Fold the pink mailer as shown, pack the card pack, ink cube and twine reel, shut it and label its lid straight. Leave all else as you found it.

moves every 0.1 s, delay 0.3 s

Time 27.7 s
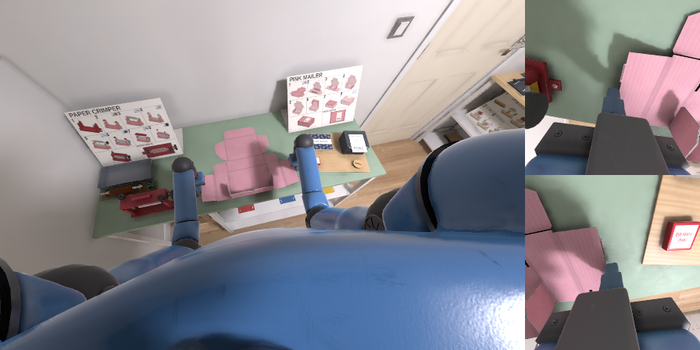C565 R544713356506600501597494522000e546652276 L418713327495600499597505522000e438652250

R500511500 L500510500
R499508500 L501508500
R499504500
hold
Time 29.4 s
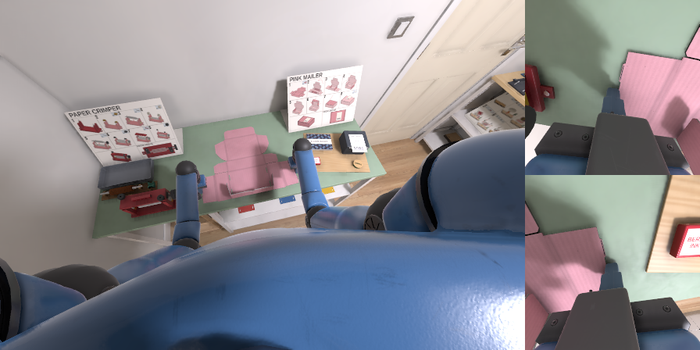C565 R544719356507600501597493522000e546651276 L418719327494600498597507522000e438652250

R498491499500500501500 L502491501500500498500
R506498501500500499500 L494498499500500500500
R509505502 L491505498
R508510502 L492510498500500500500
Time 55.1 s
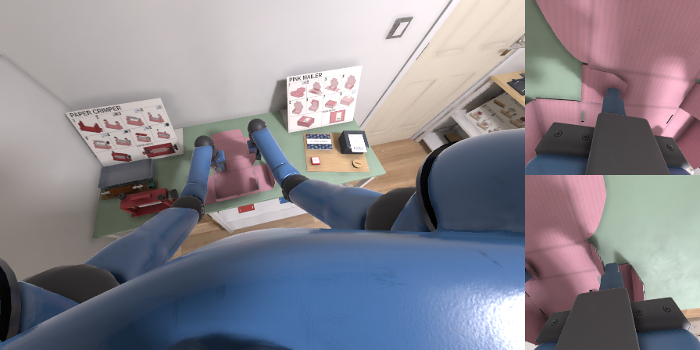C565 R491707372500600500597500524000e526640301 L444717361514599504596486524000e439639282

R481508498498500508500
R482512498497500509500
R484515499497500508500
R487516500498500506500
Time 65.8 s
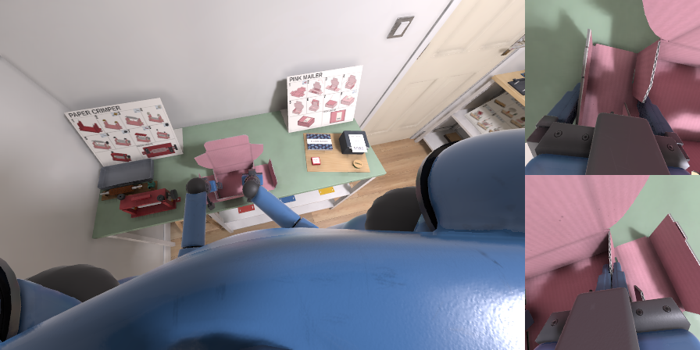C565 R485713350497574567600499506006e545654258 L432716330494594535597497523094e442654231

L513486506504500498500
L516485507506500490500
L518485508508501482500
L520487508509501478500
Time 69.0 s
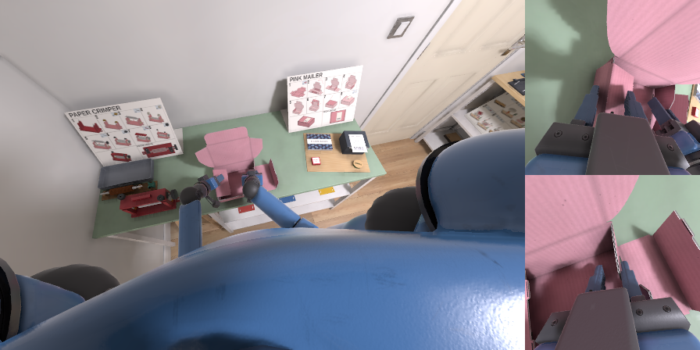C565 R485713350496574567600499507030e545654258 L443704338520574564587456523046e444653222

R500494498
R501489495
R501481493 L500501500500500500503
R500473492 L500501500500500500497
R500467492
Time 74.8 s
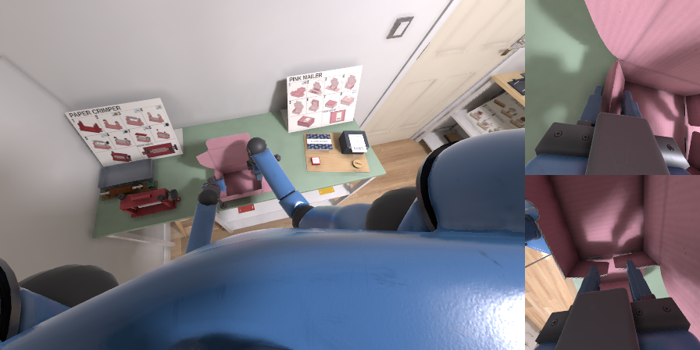C565 R492703345500600501474499597048e534651277 L441711340491573568596488526035e441653223

L505514500
L505516500
L504515500
L502514500502498501463
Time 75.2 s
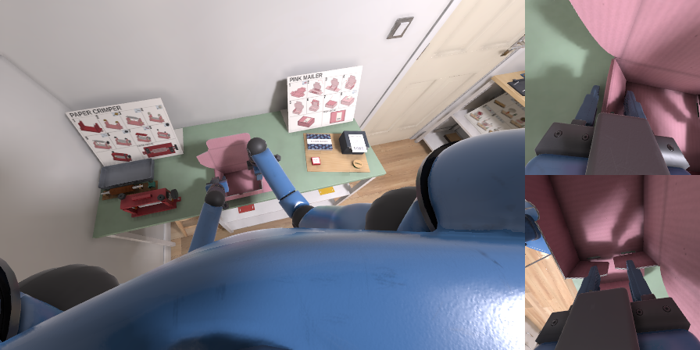C565 R492703345500600501474499597048e534651277 L442712341484571569597499523046e441654224

L500511500
L498510499
L494507499503497503500
L493505498503499504500
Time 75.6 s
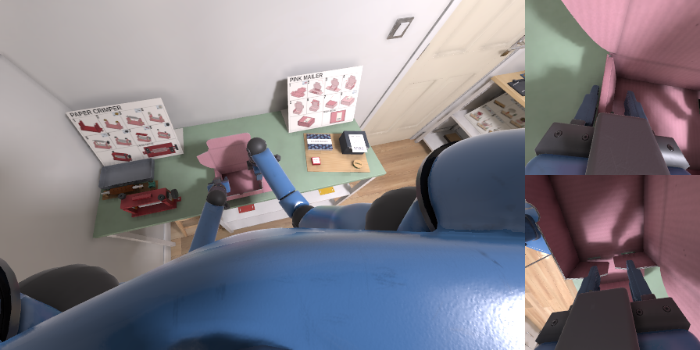C565 R492703345500600501474499597048e534651278 L444714341485572567598500521046e441654225

R501506501499500500500 L491503498503500505500
L490502498502500507500
L491503499
R501505500
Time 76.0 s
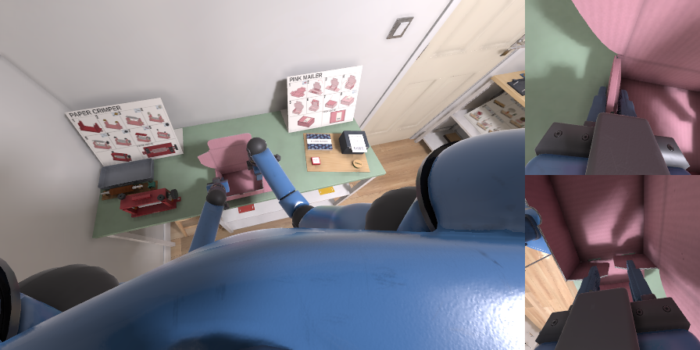C565 R492703345500600501474499597048e534651277 L442714341483573566597501524021e441654225

L493503500503499504500
L493503500503499504494
hold
hold
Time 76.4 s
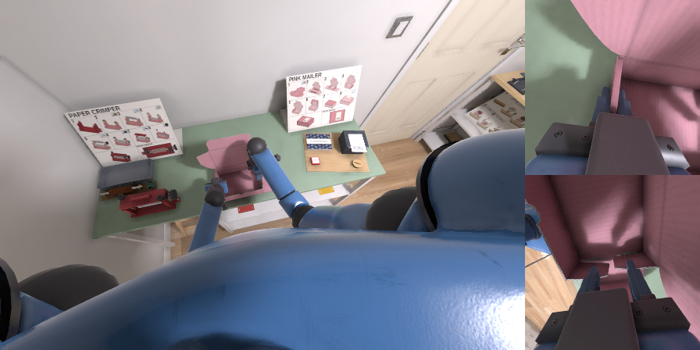C565 R491703345500600501474499597048e533651277 L440713340481573566597504523014e440654224

hold
hold
hold
L494506500502499503507
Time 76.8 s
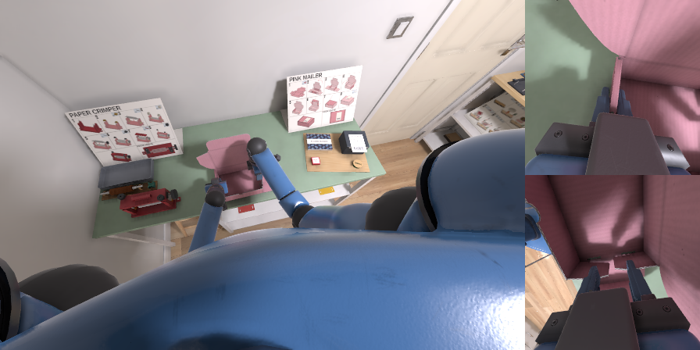C565 R492703345500600501474499597048e534651277 L440713340481573566597505523014e441654224

L494509500
L494512500
L494514500
L494515500
L494516500502500502507
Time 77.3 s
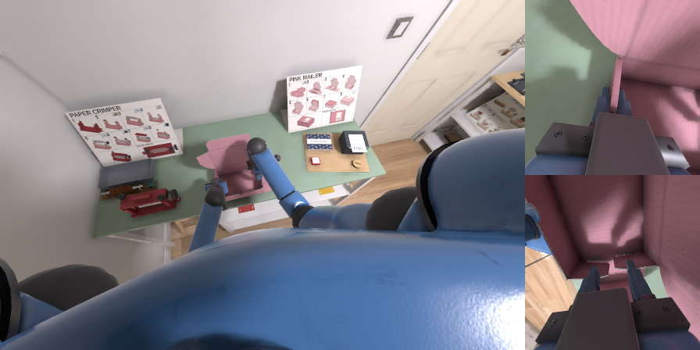C565 R492704345500600501474499597048e534651277 L440713340481573566597504523014e441654224

hold
hold
hold
R500503500 L495511500502499502490
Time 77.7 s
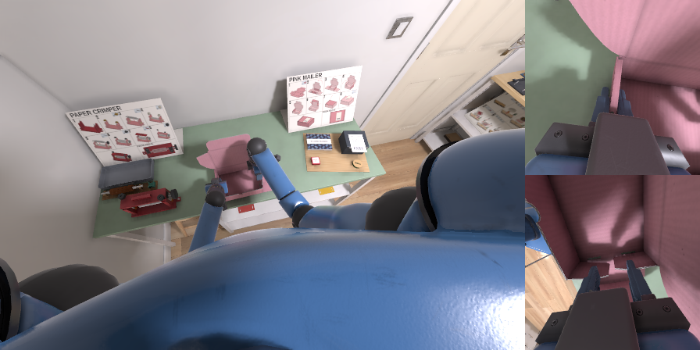C565 R492704345500600501474499597048e533651278 L439714340480572566597505523015e440654225

R500500500 L497506500
R499494500 L499503500
R499487500 L500500501502498503500
R500480500
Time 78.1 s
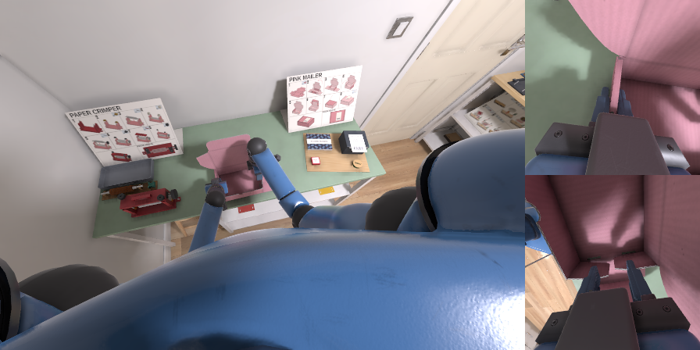C565 R492703345500600501474499597048e534650277 L440714340480572566597505523015e441654224

R502478500 L500500501
R506486503 L504500503
R511496506 L510501506500500503500
R518500508 L516502509
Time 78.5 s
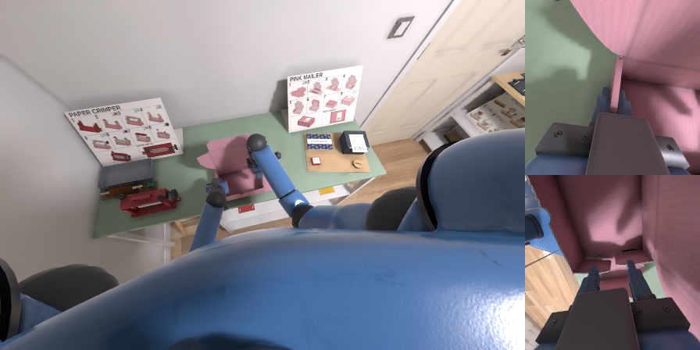C565 R492697344500600500474500597048e534650277 L441713339480571567597504524014e441654223

R523501510500501500500 L521502511500500503500
R525501511 L524501512
R526500511500501500500 L525501512500501504500
R526500511 L524501513
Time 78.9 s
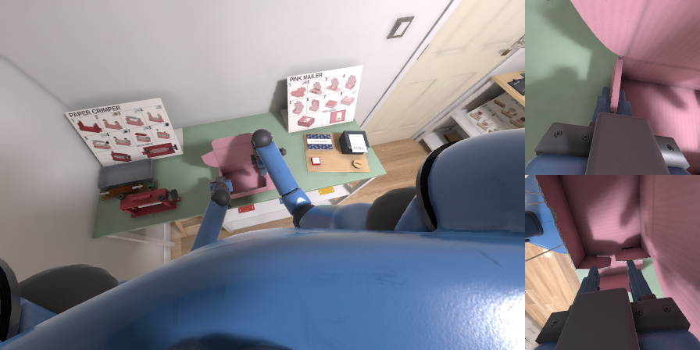C565 R498694347500600500474500597048e535650278 L446713342480571567597504524014e441654226

R525500511 L524501512
R525501511500501499500 L524502512500500503500
R524501511 L523502512
R519500509 L519501510501501503500
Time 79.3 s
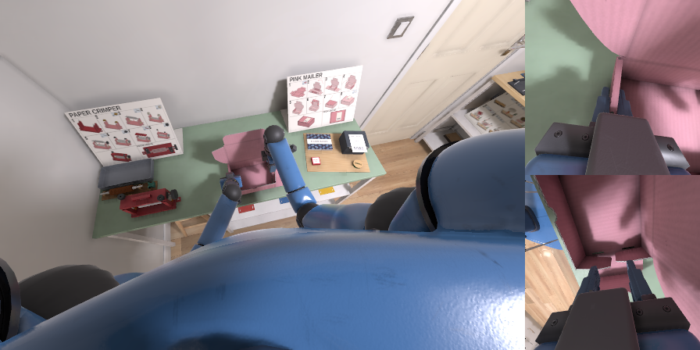C565 R509695352499600500476500597048e538651279 L457713348481571567597504523014e443654233

R514499506500502501500 L513501507501501503527
R510498503499509503500 L506501503500500501500
R507496501499517505500 L501499501501499500500
R507496501499523507500 L499496500
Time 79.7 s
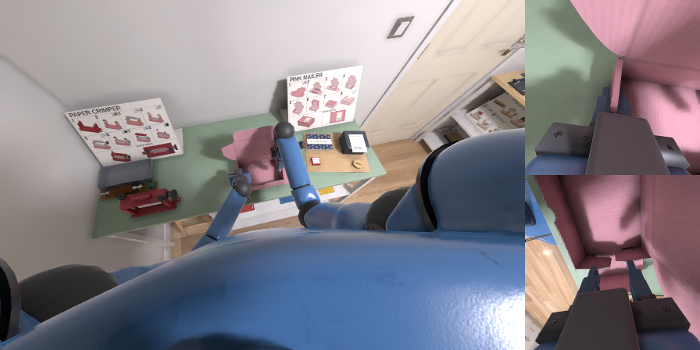C565 R518694356500600500477500597048e540650280 L467713352482571568598504522014e446653240

R509497501498525508540 L499493500500500501500
R511498502498525508540 L500485500500500499500
R511499502498526509540 L501476499500500497500
R510499502498526509540 L507470496492500495500
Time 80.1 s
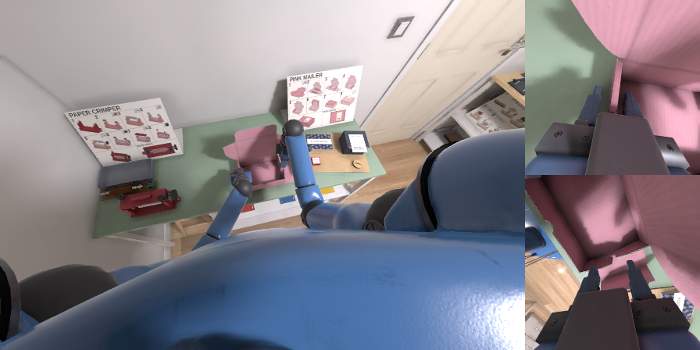C565 R522693356491600499504501600048e542650280 L468712352482571568597503522041e447653241

R510499501498526508537 L517470491482500495510
R511501501498526508500 L531483485477500495500
R511502502498526509500 L540502481474500494500
R511502502498526509500 L535522482473500494500
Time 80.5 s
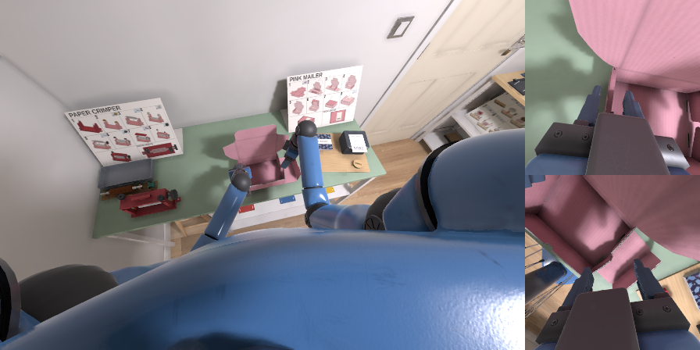C565 R527692358478597502542507590079e545651278 L470701351486577562597500522041e446653240

R510503502498526508500 L525534487475500494500
R509503502498526508500 L514532493481500495500
R509504501498525509500 L505521497488500497500
R508505501499525508500 L500510498494500498500
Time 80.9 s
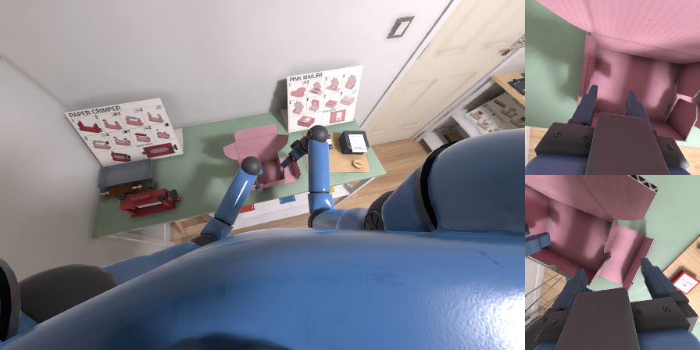C565 R531693358467594510573518566094e547652274 L484705344493595529597500522051e452651253

R506506500499523507500
R504505500499517506500
R502504500499511504500
hold
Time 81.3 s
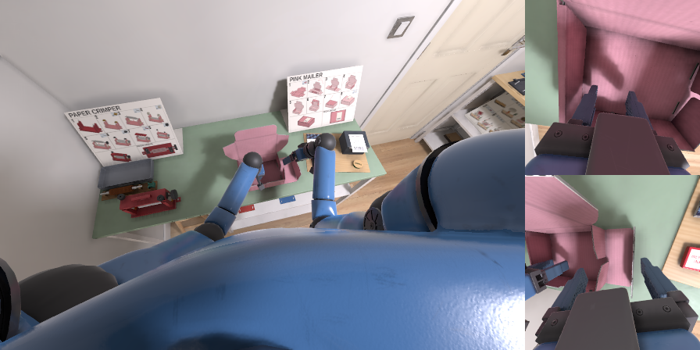C565 R535695359462590522589529534094e549653268 L486713342497599514597500522051e456648261

R500501500500501500500
hold
L500500500
hold
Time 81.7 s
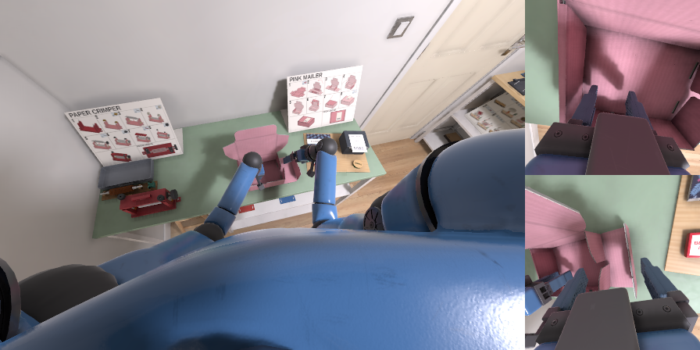C565 R536697359461588526592534521094e548653265 L486713343497599514597499522051e455648262

hold
R497506501500500499500 L500504501
R494513501501500498500 L500508502
R491516500501500497500 L500510502
R490515498501500496500 L500511500
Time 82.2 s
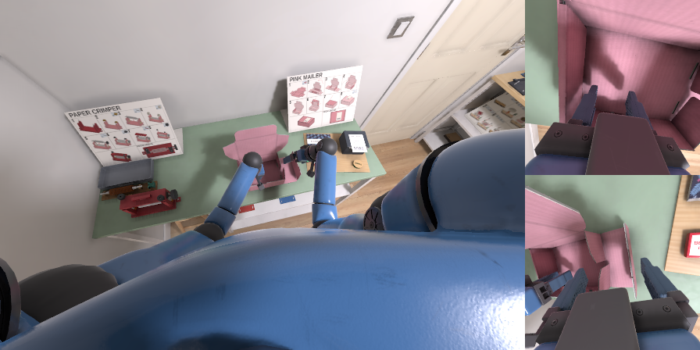C565 R536697359461588526592534521094e548653265 L486713343497599514597499522051e456648262

R489511497 L500510499
R490508497500500498500 L500507499
R492512498502500492500 L500504500
R495518499503500487500 L500504500
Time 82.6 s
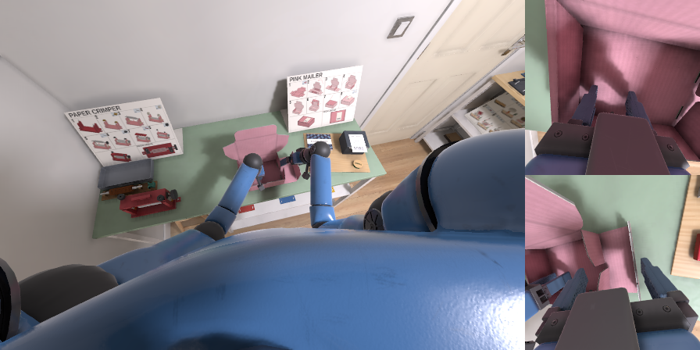C565 R532703359465590527593530521094e548654263 L486717343497599514597500522051e456647263

R498521500503499486500 L500505500
R500521501503500488500 L500507500
R502519501502500493500 L500508500
R502515501501500497500 L499510500
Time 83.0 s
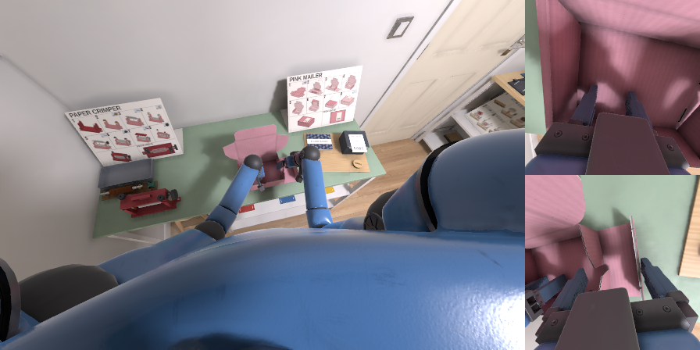C565 R529709358476592529596518522094e547654261 L486719344497599514597500522051e456647264

R501510503500500498500 L499511500
R500506503500500498500 L499512500
R499504503
R498504502
